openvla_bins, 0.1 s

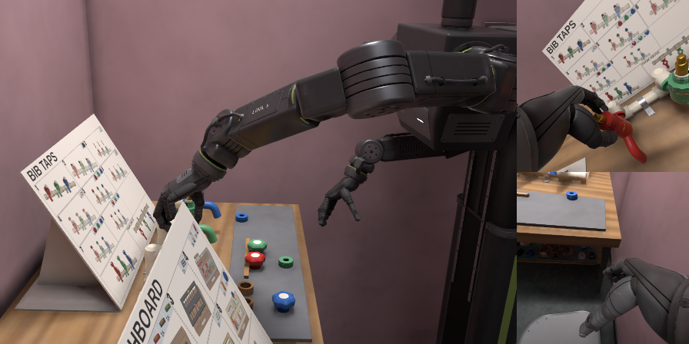R 216 128 1451, 6 97 -22, -89 16 43, 81, tips 13 -10 103, 18 89 104, 3 90 105, -11 90 102, -24 88 86. L -143 97 1010, -1 94 34, 99 -3 11, 35, tips 13 -16 104, 20 -63 105, 5 -63 105, -8 -34 54, -18 -32 48. Camera 570, 3 -94 -33

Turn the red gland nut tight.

128 128 128 128 128 128 255 128 128 128 128 128 128 128 128 128 128 128 128 128 128 128 128 129 128 129 90 114 107 128 128 128 128 128 128 128 129 128 128 128 128 128 128 129
